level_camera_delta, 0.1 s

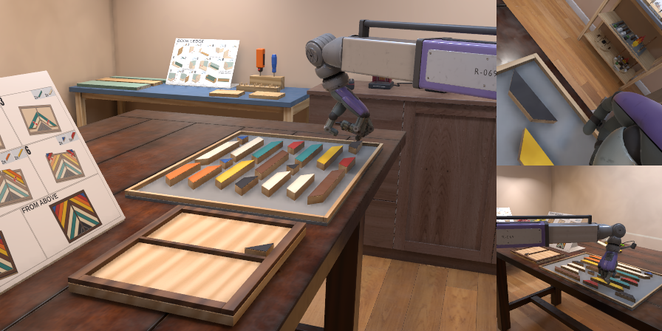R 245 337 1468, -22 98 2, 97 22 -12, 23, tips 16 19 106, 16 77 105, 7 36 86, -8 31 78, -18 32 70. Base. Camera 392, 0 27 96, 100 -1 0

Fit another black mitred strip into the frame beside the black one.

R523510548501519499501t500500500i500500500m500500500r500500499l500500500 B500500500
